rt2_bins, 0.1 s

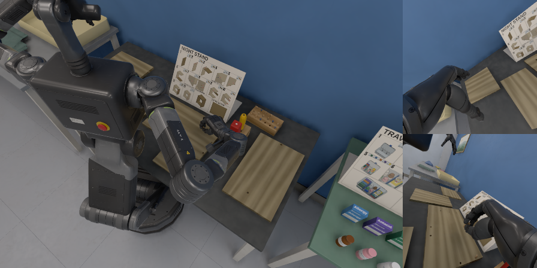R 113 -373 207, 28 48 -83, 71 48 52, 0, tips 15 41 123, 24 54 125, 6 55 124, -10 41 58, -22 42 52. L 362 265 450, 0 0 -100, -94 34 0, 96, tips 15 12 123, 21 -106 124, 4 -106 125, -13 -107 122, -28 -104 102. Base. Camera -484 -499 1050, 55 13 -83, 23 -97 0

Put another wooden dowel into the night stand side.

0 125 129 115 117 135 124 255 128 128 128 128 128 128 128 128 128 128 128 128 128 128 128 128 128 128 128 128 128 0 128 128 128 128 128 128 128 128 128 128 128 128 128 128 128 128 128 128
